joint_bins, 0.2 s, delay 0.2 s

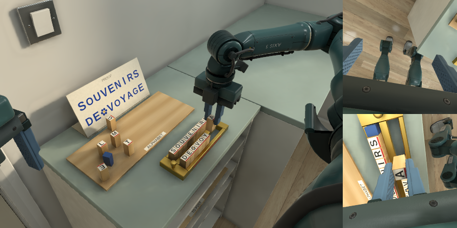R joints 107 90 -109 130 -91 89 -36, 309 -362 96, -1 0 -100, -97 25 1, 19. L joints 118 25 -97 85 115 -97 60, 471 94 283, 0 0 -100, 0 -100 0, 110. Torso joints 358. Base. Camera 226 162 558, 27 -70 -66, -92 -39 3

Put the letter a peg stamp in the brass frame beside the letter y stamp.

119 126 123 127 120 117 129 35 128 128 128 128 128 128 128 255 128 128 128 128
